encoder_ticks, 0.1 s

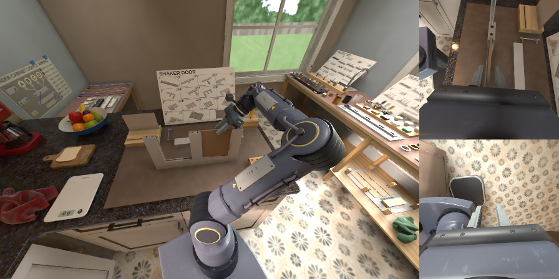R joints -46 -40 -32 127 142 -96 -160, 201 -330 1126, -1 0 -100, 0 -100 0, 32. L joints -26 49 -103 87 0 87 97, 250 505 1169, -64 19 -74, 28 96 0, 25. Torso joints 577. Base. Head 65 45. Camera 6 74 1594, 30 64 -70, 91 -42 0
1528,1597,1681,3490,3659,960,225,32,1749,2609,873,3042,2051,3033,3153,25,577,0,0,2048,2790,2557

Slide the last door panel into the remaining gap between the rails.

1528,1597,1681,3490,3659,960,225,32,1743,2592,856,2977,2036,3097,3137,25,577,0,0,2048,2789,2557
